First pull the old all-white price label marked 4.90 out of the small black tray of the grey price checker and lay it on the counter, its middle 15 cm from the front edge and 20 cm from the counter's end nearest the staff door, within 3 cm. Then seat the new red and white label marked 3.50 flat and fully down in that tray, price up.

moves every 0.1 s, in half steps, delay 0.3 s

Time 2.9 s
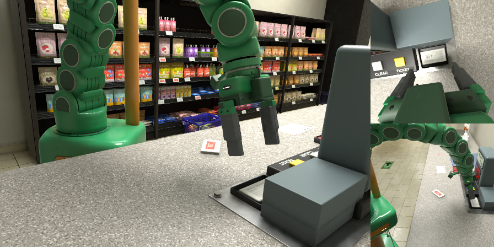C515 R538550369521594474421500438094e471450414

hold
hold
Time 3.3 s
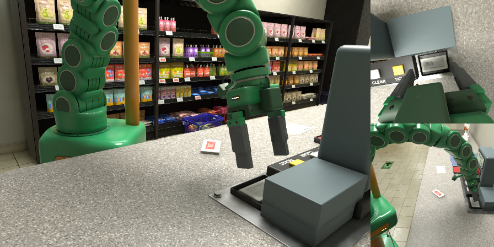C515 R540552366521594473421500439094e475454411

R510526480
R513532477
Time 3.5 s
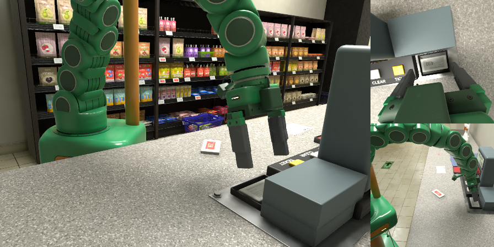C515 R540553366521594473421500439094e475454411

R512528481
R506522490
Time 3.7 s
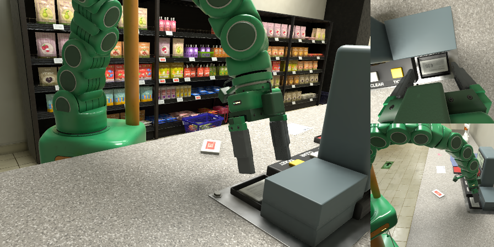C515 R541555364521594473421500438094e476455410

R504516496
R503516497
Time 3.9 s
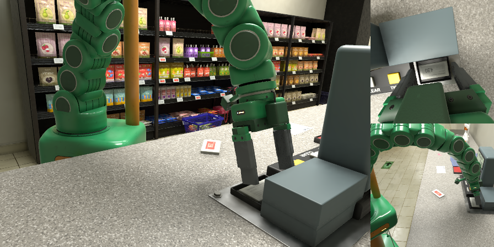C515 R543559362521594473421500439094e478458408

R503514497
R501512499
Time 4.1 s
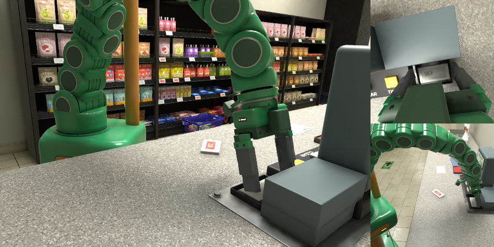C515 R543561361521594473421500439094e480460407

R500508500
R500506500500500500494
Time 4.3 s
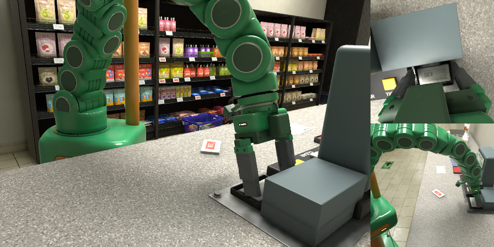C515 R543563360521594473421500439094e481461407

R500508500
R499510499
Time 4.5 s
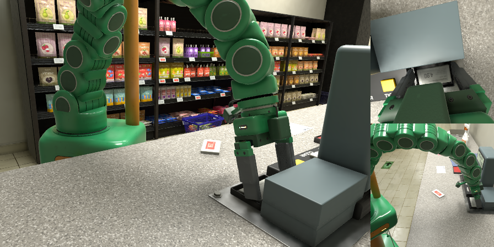C515 R544564360521594473421500439094e481462407

R499516499
R499520499499500501484
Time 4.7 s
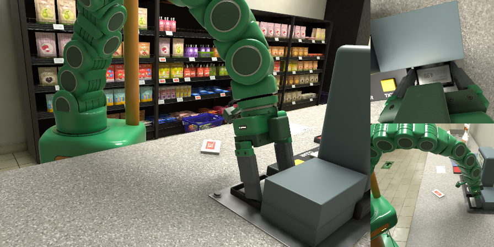C515 R544564360521594473421500439089e481462407

R499522499
hold
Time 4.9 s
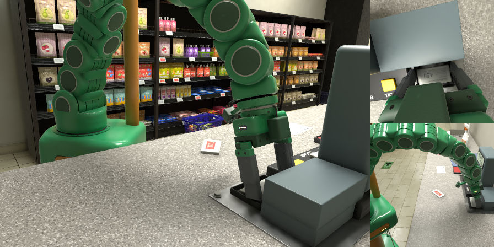C515 R544564360522594473421501438088e480462406

hold
hold
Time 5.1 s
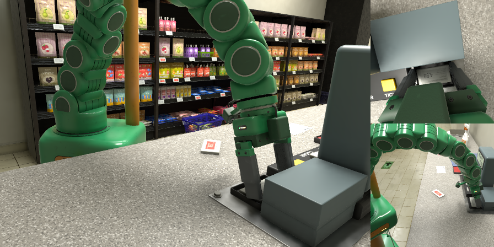C515 R544564360522594473421501438086e480462406

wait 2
R499514499
R499506499
R500498500
R500492500
R500484500
R500478500
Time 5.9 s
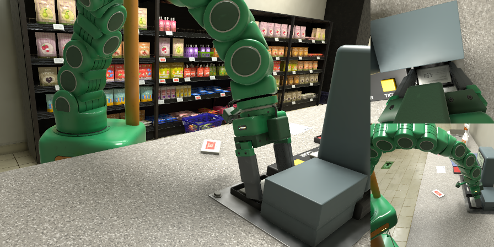C515 R544564360522594473421501439086e480462406

R499476501
R497476503
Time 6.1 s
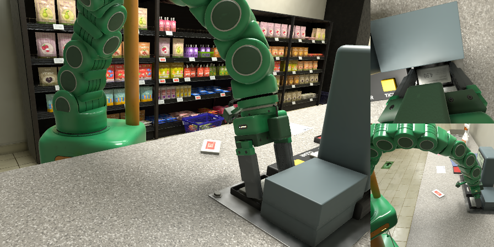C515 R544563360521594473421500438086e481462407

R497482503
R497490503
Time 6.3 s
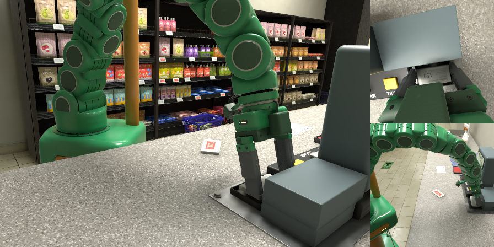C515 R544561360521594473421500438086e480461407

hold
hold
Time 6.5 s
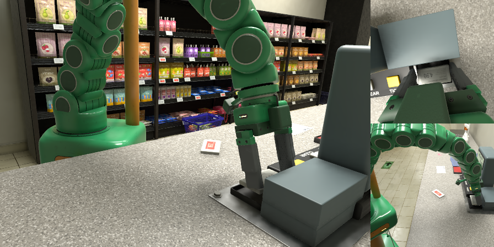C515 R543558361521594473421500438086e479459408

hold
R487500502
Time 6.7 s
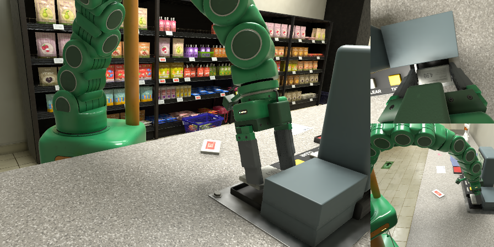C515 R543557361521594473421500438086e479458409

R472500505500496500500
R448500507500492500500e441494488
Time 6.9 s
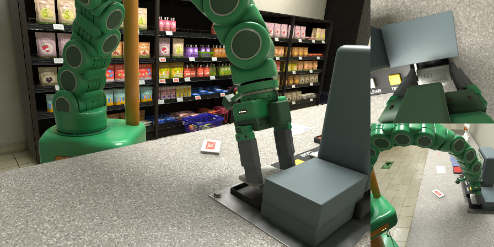C515 R543557361521594473421500438086e479458409

R427502510501488501500
R410500511503486500500
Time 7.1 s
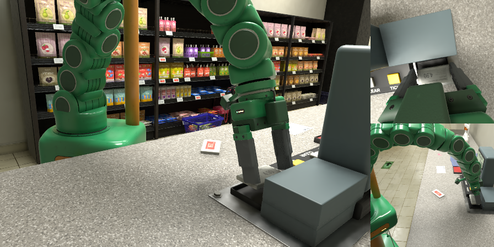C515 R541557361521594473421500438086e478458409

R402498512503486500500
R397502513501484501500
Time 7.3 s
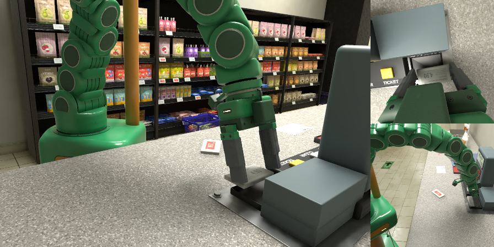C515 R535558362522594473424500435086e472457408

R396500512501484501500e391496494
R397498513501484501500e388502497
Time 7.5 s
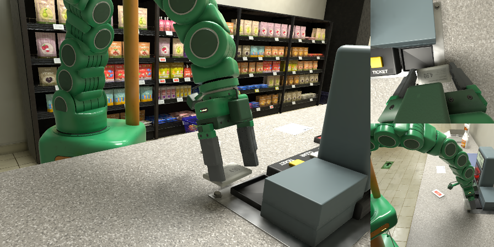C515 R522558364524594475428500430086e457455406

R400500513501484501500e388506500
R399500512501486501500e387508504
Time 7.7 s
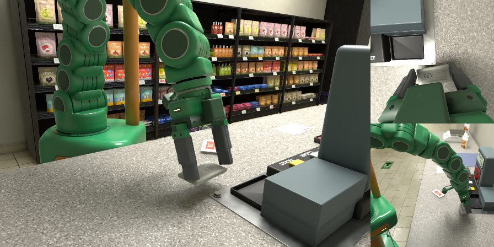C515 R513558365525594476431500427086e451454406

R399500512501486501500
R405502514501484501500
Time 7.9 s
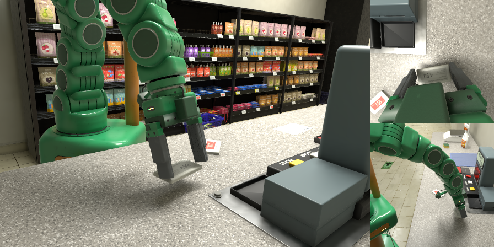C515 R502558366526594478436500423086e439454406

R414500509501486501500
R435502507501490501500
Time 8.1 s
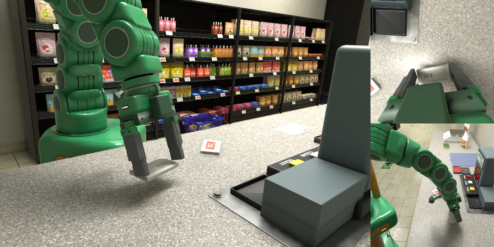C515 R491558367528594479440500420086e426455406

R459508507501492501500
R473514503
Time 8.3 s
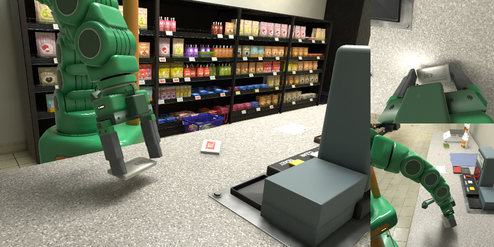C515 R481558369529594481445500417086e415456408

R482518503
R487522502e488514495
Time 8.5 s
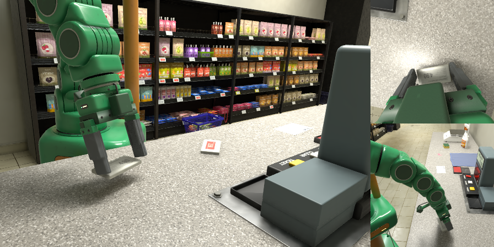C515 R475558370529594482447500415086e407458409

R493522502e494516492
R496520499e501510493
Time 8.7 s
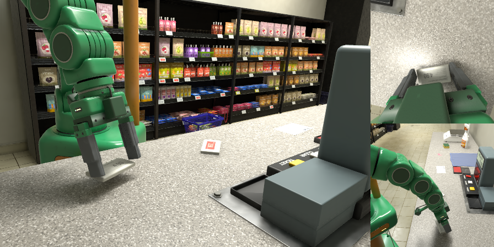C515 R473560370529594482449500414086e404459409

R499518499e507504493
Re504502496
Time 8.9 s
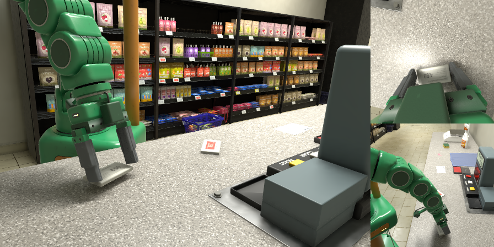C515 R472563370529594482449500414086e403460409

hold
hold
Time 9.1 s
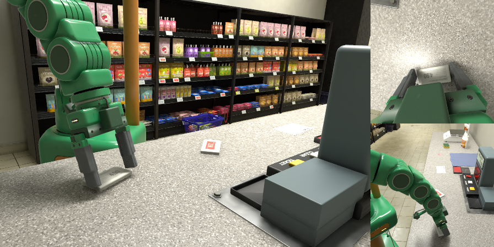C515 R471565370529594483449500414086e403462408

R500500500
hold
hold
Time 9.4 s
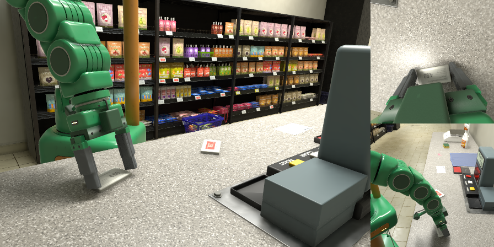C515 R471566370529594482449500414086e404462408

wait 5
R500500500500500500510
hold
hold
hold
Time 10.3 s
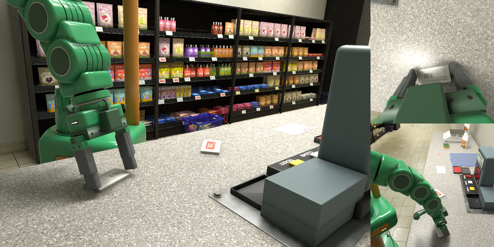C515 R471566370529594482449500414086e404462408

R500496500
R500488500
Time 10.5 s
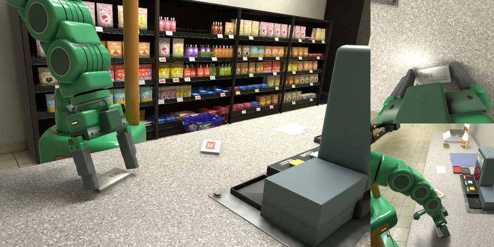C515 R471566370529594482449500414094e404462408

R504476501
R515458510500498500500
R526450525500494500500
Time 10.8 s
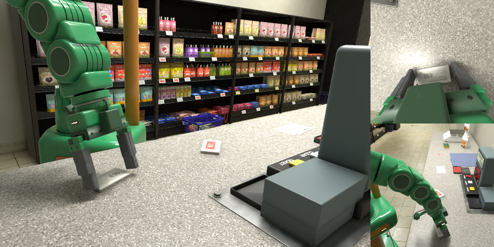C515 R471565370529594482449500414094e404462408

R547468547500490500500
R565490563500486500500
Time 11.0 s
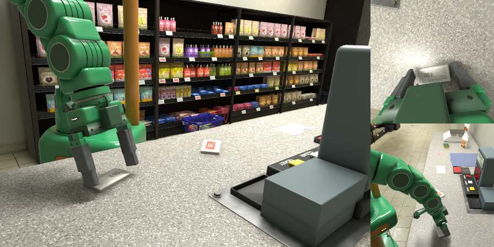C515 R471563370529594482449500414094e403461409

R572498569500484500500e552490511
R574500571501484499500
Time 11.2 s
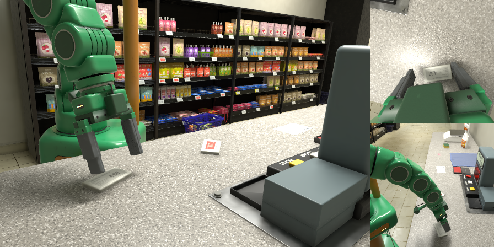C515 R474557373529594483450500413094e403458411

R574502574501484499500
R572502575500484500500
